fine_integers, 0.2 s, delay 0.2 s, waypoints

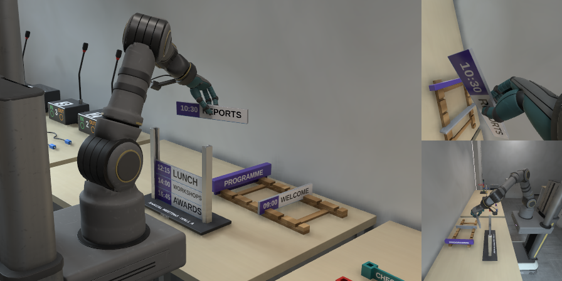R 528 213 286, 18 -44 -88, 96 27 6, 3, tips 12 30 104, 20 45 105, 6 46 105. Base. Camera -556 -958 698, 65 70 -30, 74 -68 1
52846,21258,28591,16401,21367,-3413,339,1240,2953,10418,2036,4480,10499,589,4624,10456,0,0,0

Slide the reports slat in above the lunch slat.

44699,22931,27676,19612,19046,-4207,0,1371,4121,10040,1846,3902,10281,490,4239,10305,48,-93,-8
